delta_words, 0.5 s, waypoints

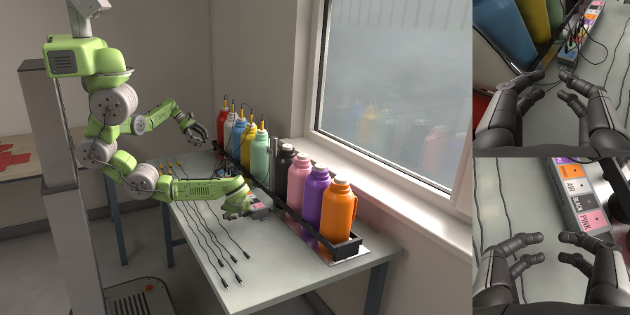R 2 742 1179, 5 77 63, 98 -16 13, 20, tips 18 -18 130, 18 18 130, -18 18 131, -18 -18 131. L -183 631 1705, 69 61 -38, -59 18 -79, 21, tips 19 19 147, 18 -18 147, -18 -18 147, -18 19 147. Base. Camera 791, 0 39 92, 100 1 0

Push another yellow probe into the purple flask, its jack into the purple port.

R right 9 down 16 near 130 tipnear 28 ccw 12 tipright 2 open 1t500500500i500500500m500500500r500500500 L left 63 down 70 away 5 tipaway 17 cw 11 tipleft 21 open 1t500500500i500500500m500499500r500500500 B500500500
